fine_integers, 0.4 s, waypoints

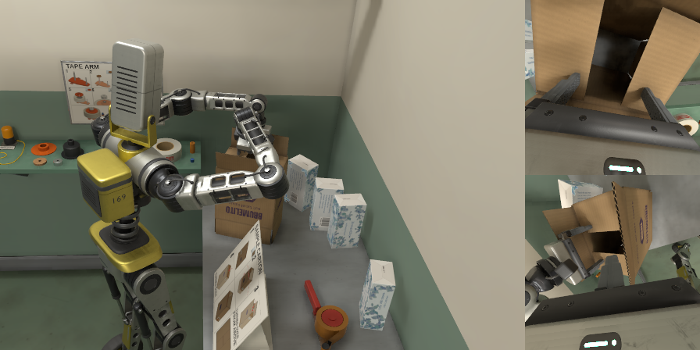R 430 -111 438, 40 30 -87, -70 -51 -50, 0. L 529 -21 336, -8 -6 -99, -62 79 0, 110. Base. Camera -600 -1294 1400, 56 61 -56, 76 -65 7
43015,-11099,43755,-23682,12001,-3236,0,52938,-2140,33642,9937,-28792,505,10958,0,0,0

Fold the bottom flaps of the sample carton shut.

43015,-11099,42155,-23709,11990,-3209,0,52889,-1989,33440,9953,-28776,493,10973,-22,1,1
